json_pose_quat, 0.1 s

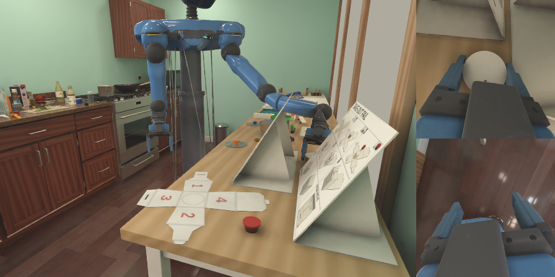R 410 -220 -5, 47 0 -88, 0 -100 0, 94. L 760 369 32, 57 -46 -68, -62 -78 0, 72. Base. Camera 1583 -192 376, -95 17 -27, 18 98 -2
{"right": {"position": [0.410, -0.220, -0.005], "rotation": [0.001, 0.970, 0.000, 0.243], "gripper": 0.094}, "left": {"position": [0.760, 0.369, 0.032], "rotation": [0.133, 0.866, -0.302, 0.375], "gripper": 0.072}, "base": [0.000, 0.000, 0.000]}

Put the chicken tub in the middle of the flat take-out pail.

{"left": {"position": [0.760, 0.369, 0.033], "rotation": [0.132, 0.866, -0.302, 0.376], "gripper": 0.068}}
